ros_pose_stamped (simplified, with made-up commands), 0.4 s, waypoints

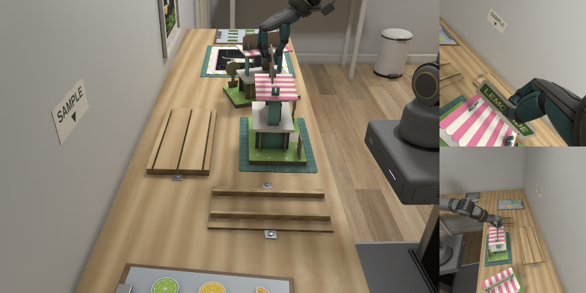R 480 1 1060, 6 8 -99, 100 -1 6, 0, tips 13 32 104, 17 44 105, 4 44 105. Base. Camera 609 879 1385, 0 -84 -55, -100 1 -1
pose: {position: {x: 0.4802, y: 0.0010, z: 1.0597}, orientation: {x: -0.710, y: -0.702, z: -0.052, w: 0.009}}
gripper: {position: 0.0000}
thumb: {thumb_x: 0.0134, thumb_y: 0.0320, thumb_z: 0.1040}
index: {index_x: 0.0172, index_y: 0.0445, index_z: 0.1053}
middle: {middle_x: 0.0037, middle_y: 0.0438, middle_z: 0.1053}
base: {forward: 0.0000, left: 0.0000, turn_left: 0.000}

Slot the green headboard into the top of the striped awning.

pose: {position: {x: 0.4704, y: -0.0029, z: 1.0513}, orientation: {x: -0.709, y: -0.703, z: -0.055, w: 0.009}}
gripper: {position: 0.0002}
thumb: {thumb_x: 0.0140, thumb_y: 0.0405, thumb_z: 0.1013}
index: {index_x: 0.0168, index_y: 0.0387, index_z: 0.1032}
middle: {middle_x: 0.0037, middle_y: 0.0388, middle_z: 0.1023}
base: {forward: 0.0000, left: 0.0001, turn_left: 0.000}
